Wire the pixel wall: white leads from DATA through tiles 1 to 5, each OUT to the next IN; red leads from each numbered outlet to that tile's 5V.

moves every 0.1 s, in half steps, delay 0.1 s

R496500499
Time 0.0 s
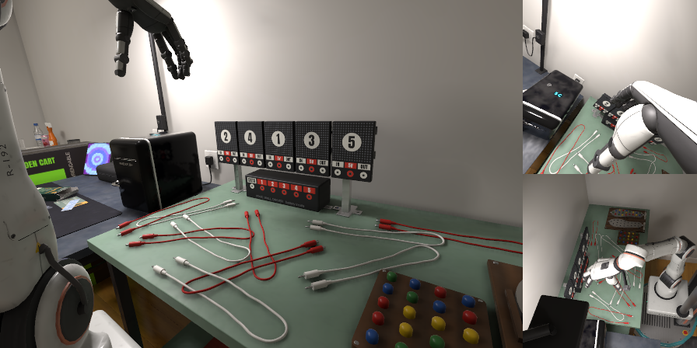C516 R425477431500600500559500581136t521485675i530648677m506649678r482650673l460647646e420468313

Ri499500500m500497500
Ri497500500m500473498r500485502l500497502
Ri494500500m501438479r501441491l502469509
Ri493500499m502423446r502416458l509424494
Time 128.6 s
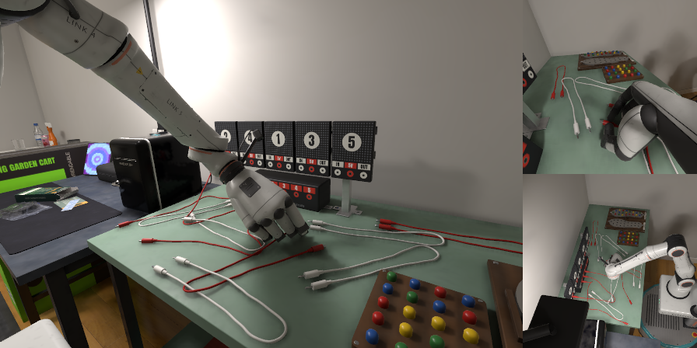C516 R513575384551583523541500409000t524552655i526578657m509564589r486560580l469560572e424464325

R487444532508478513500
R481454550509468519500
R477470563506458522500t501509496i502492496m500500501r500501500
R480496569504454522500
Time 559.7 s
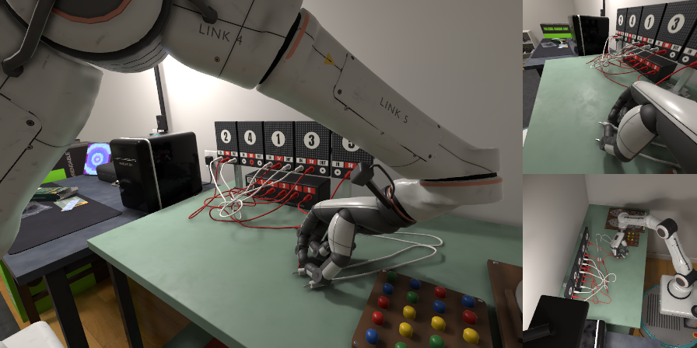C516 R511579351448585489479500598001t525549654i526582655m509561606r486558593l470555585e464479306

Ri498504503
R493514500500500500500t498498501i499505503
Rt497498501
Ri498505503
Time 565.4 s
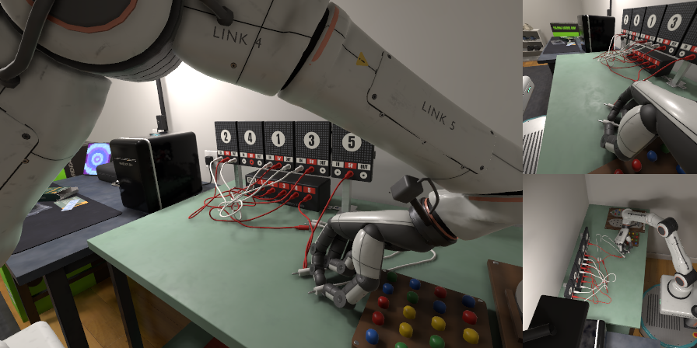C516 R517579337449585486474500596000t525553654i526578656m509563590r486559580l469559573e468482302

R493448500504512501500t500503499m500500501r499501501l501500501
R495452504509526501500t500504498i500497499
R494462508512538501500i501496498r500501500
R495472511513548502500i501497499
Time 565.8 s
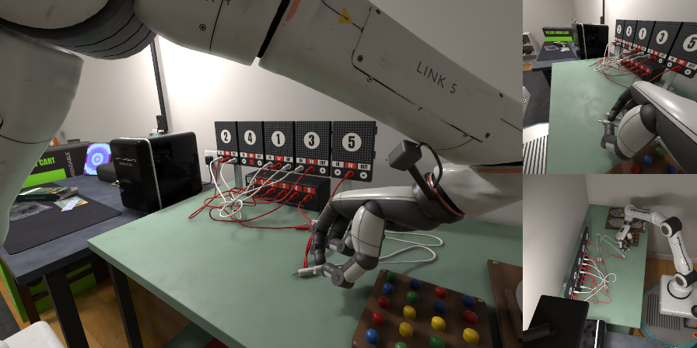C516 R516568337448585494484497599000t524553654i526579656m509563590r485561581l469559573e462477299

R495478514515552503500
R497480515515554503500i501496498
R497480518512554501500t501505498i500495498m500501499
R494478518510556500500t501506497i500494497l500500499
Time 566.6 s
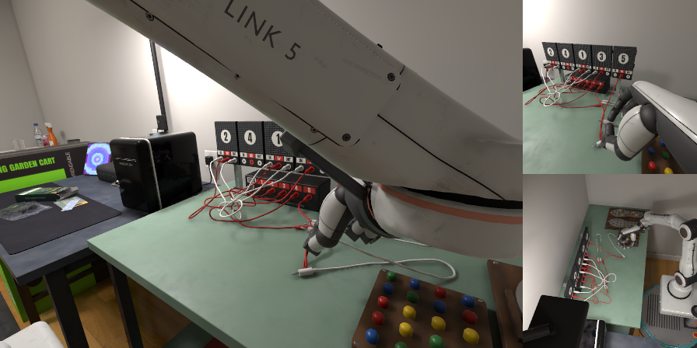C516 R516558347461581545555481581000t524553654i526579657m509564589r486561580l469559572e433461292

R489476536503556495500
R490476537503554495500
R489478539502552497500
R490478542502550497500
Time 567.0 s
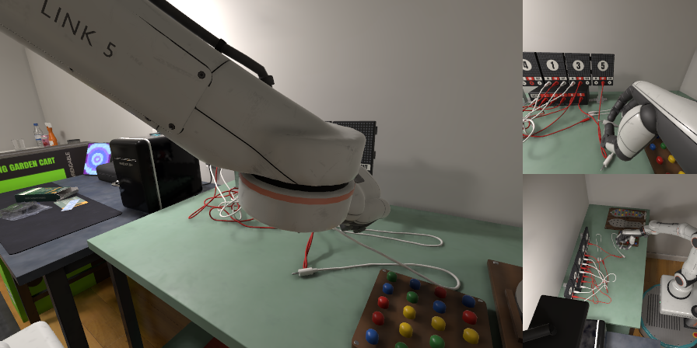C516 R516552356487578561585477548000t524553654i526579657m509564589r485561580l469559572e409457293

R490480545503546500500
R491482547503544502500
R492484549503540507500
R493490551502538511500
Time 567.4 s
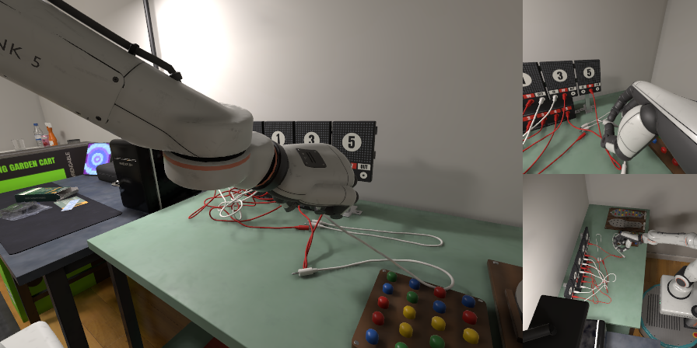C516 R516548365509577563596477514000t524553654i526579657m509564589r485561580l469559572e393458287

R494494553501536516500
R493496551499538522500
R498492548500540524500
R497498549499540529500
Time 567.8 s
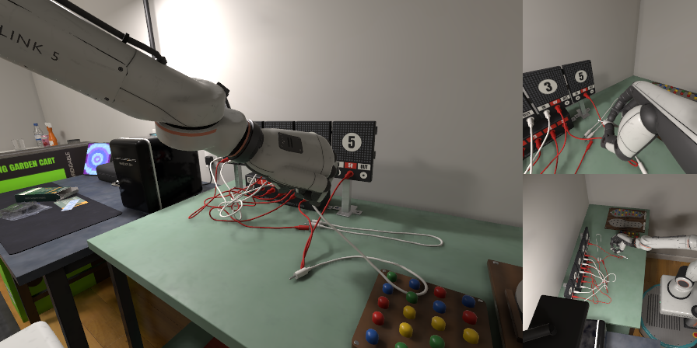C516 R516545373516578561599487490000t524553654i526579657m509564589r485561580l469559572e394459283

R497502549498538533500
R495504548499538536500
R499506549499536536500
R506510553498530533500
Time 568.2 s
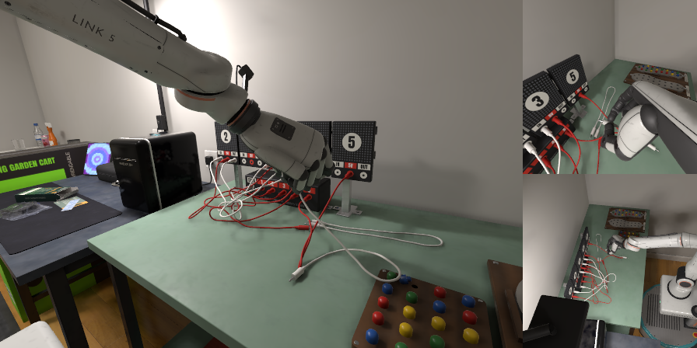C516 R516544382517582556591509460000t524553654i526579657m509564589r485561580l469559572e404457289

R519516560500520524500
R534520566501510513500
R542522565501504506500
R541522559
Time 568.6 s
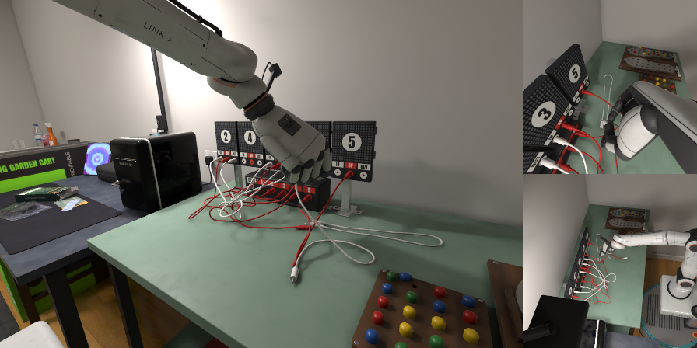C516 R520547396510585552577526442000t524553654i526579657m509564589r485561580l469559572e417458304

R534518549
R523512534
R510508517
R503502507i501494497
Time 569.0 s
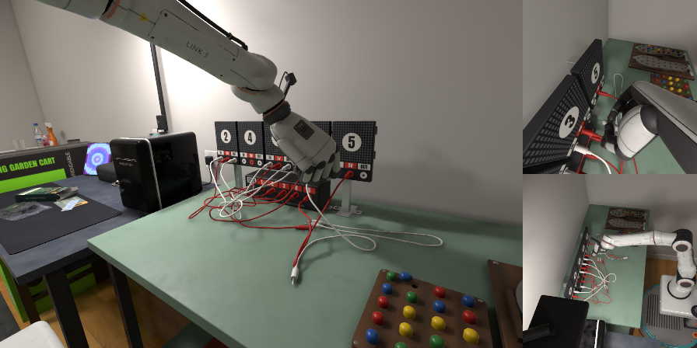C516 R527550406509585552576527442000t524553654i526579657m509564589r485561580l469559572e426462315

Rt501507497
R498500499t501504498i500497499
Rl501500501
Rm500499501r500500501
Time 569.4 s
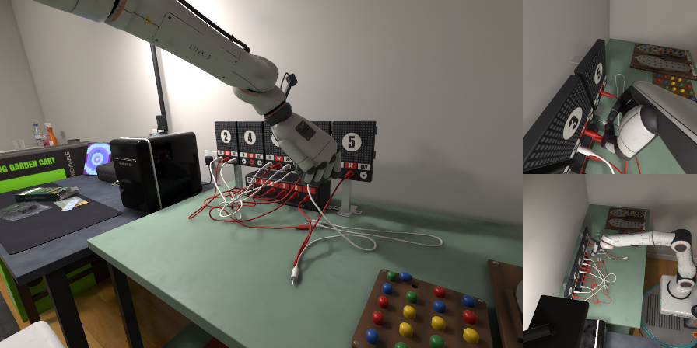C516 R529551407509585552577527442000t524553654i526579657m509564589r485561580l469559572e427462315

Rm500499502
hold
R498500499
hold
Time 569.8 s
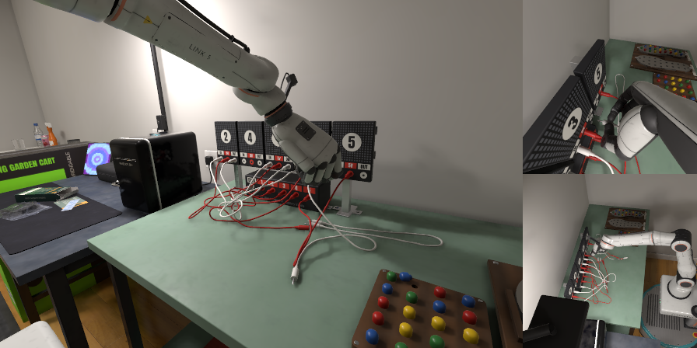C516 R529551407510585553577527442000t525553654i526579657m509563591r485561581l469559573e426462315

hold
hold
R499500502497500498500
R501500506494502498500
R503500510492502497500
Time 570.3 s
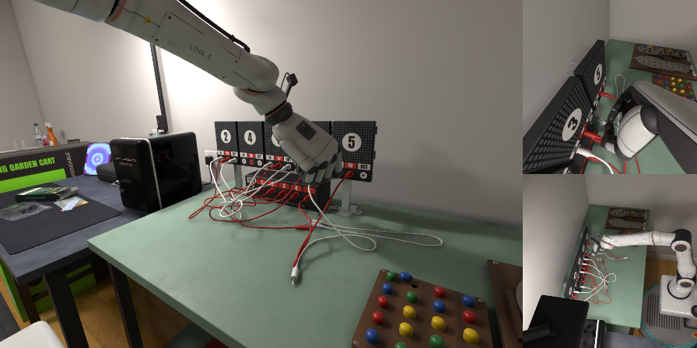C516 R529551407510585552577526442000t525553654i526579657m509563591r485561581l469559573e427462315

R505498511491502496500
R505496511492502497500
R503498507494502498500
R499500504
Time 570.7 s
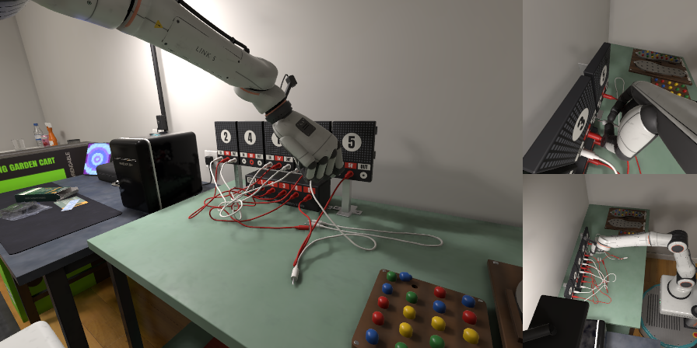C516 R531550409512588546576521439000t525553654i526579657m509563591r485561581l469559573e429464319

hold
hold
hold
R499502502
R499502504
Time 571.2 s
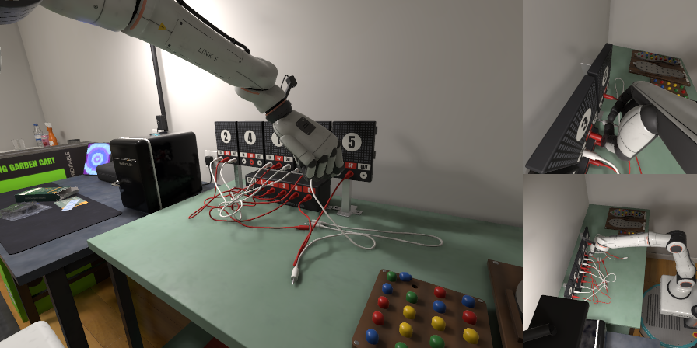C516 R531550409513588545576520438000t525553654i526579657m509563591r485561581l469559573e429465320

R499502504497500500500
R501500506
R501498506
R498498503
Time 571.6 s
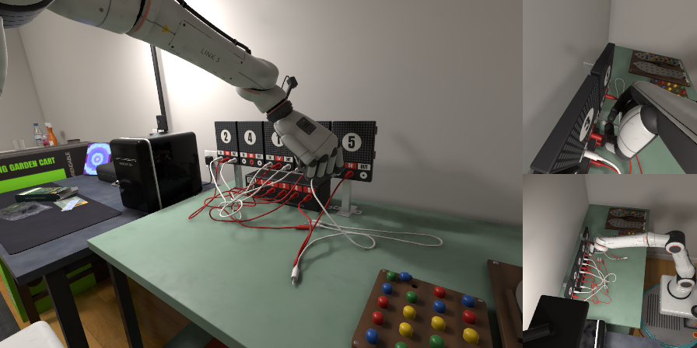C516 R531551410513589544576520438000t525553654i526579657m509563591r485561581l469559573e430465322

R496498502
hold
R499502502
R499504502
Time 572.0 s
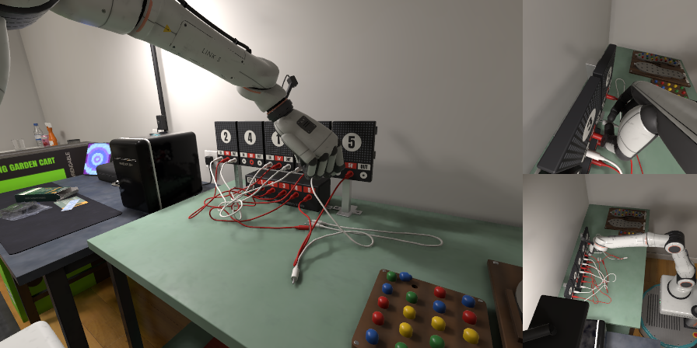C516 R532550411513589544576520438000t525553654i526579657m509563591r485561581l469559573e430465322

hold
hold
hold
Rt501506498i501494497m500500501r500499501l501499501
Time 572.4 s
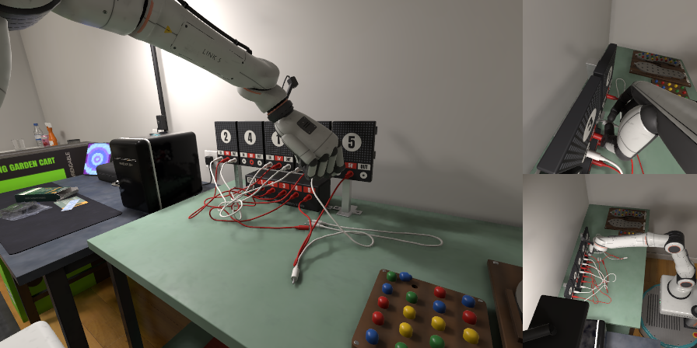C516 R532551411513589544576520438000t525553654i526579657m509563591r485561581l469559573e430466322

Rt502510496i502491495
Ri502490495m500500499r500500499
Rt502510495m500501498r500501498l500501499
R499500502
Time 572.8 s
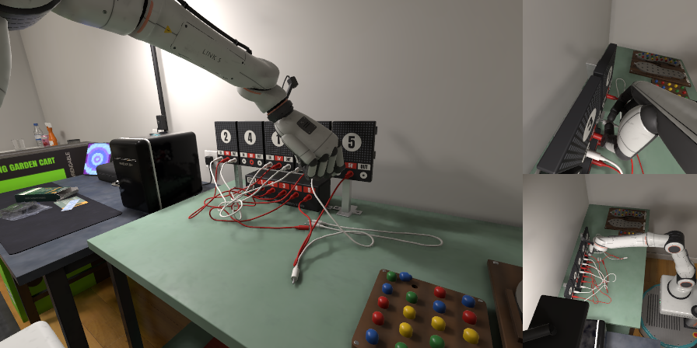C516 R532551411513589544576520438000t525553654i526579657m509563591r486560581l469558574e430466322

hold
R499500502
R500500503t502512494i502488493
R499500504t503515493i503485492
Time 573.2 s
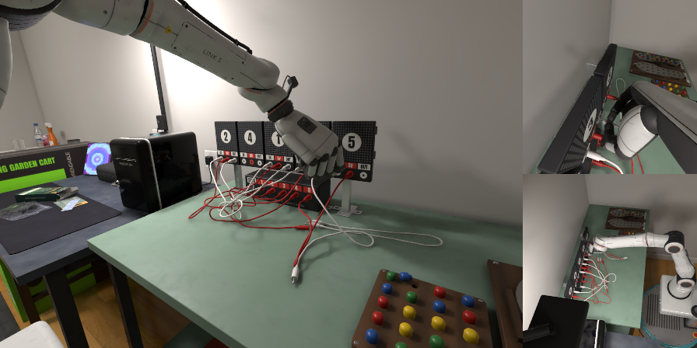C516 R532550411513589544576520438000t525553654i526579657m509564590r486561580l469559573e430466322

R499500504t503517491i503483490m500500499
R499500504t503519490i504482489
R501500506t503520489i500479486
R495500507t505521488i496479485
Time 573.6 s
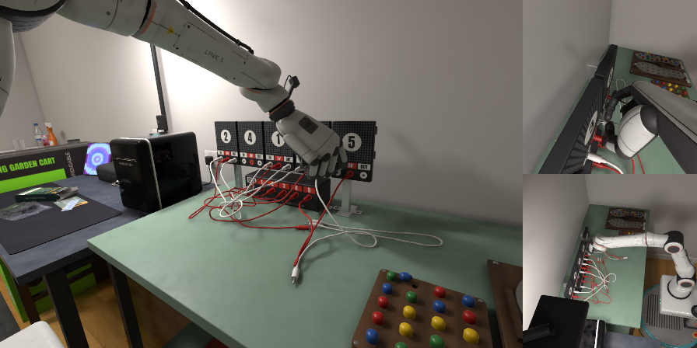C516 R533550412513589544576520438000t523554654i531579658m509564589r486561580l469559573e431466323

R498502503
Rt505517491i503481488r500501498l500500499
R499500502t506513493i503485491m500501498r500501497l500501498
Rt505512494i502487492r500501498
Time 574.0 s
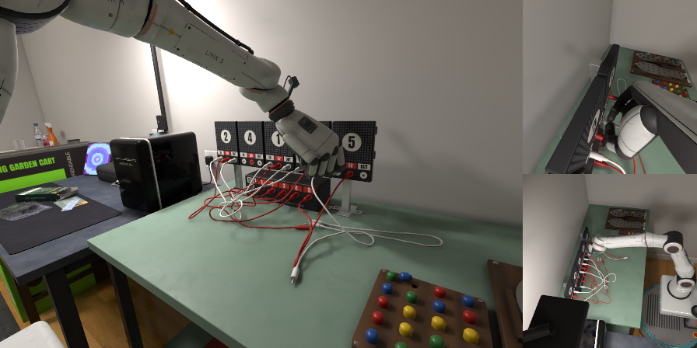C516 R533550412513589544576520438000t523554655i527579658m509564589r486561579l468559572e431466323

Rt505514493i502485490m500500499l501500500
Rt504516491i502483489m500499501r499500501
Rt504513493i503487492m500500501r499500500
Rt503512494i500487492
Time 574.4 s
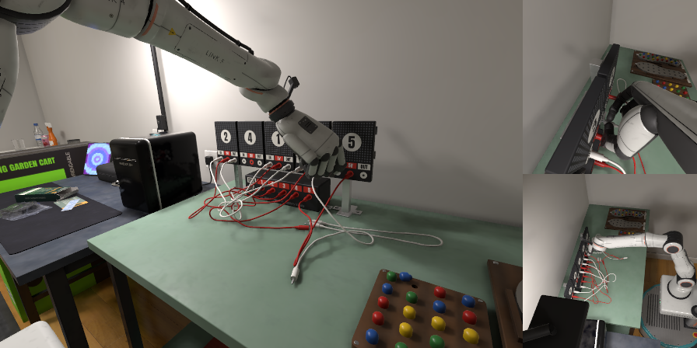C516 R533551412513589544576520438000t525554655i531579658m509564588r486561579l468560571e431466323

Rt504514493i498484490
Rt504511494i500488492
Rt503510495i501489494
Rt503512493i500487492m500499501
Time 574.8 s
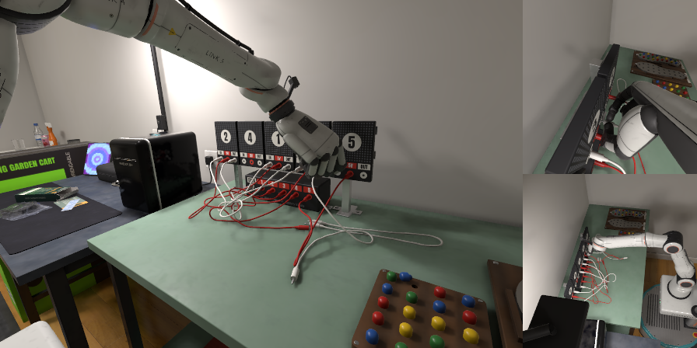C516 R533551412513589544576520438000t526553655i528579657m509565588r485561578l468560571e431466323

Rt502511495i501489494
R498500499t502513493i502487493r500500501
R498498499l501500501
R500498500
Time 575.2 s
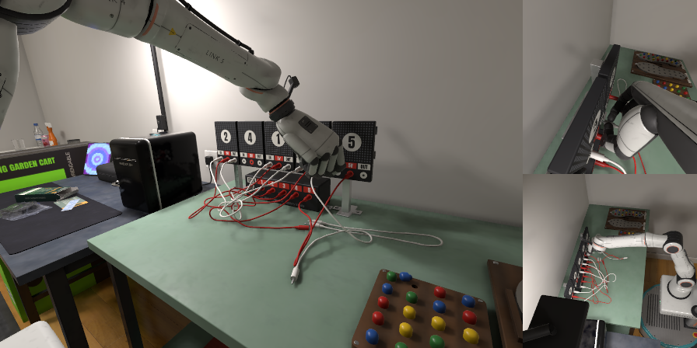C516 R533550413513589544576520438000t526553655i526579657m509564589r485561579l468560571e431466324

R500498503
Rt503514492i503487492
R499500502t503517490i503484490
Rt504520489i504481488
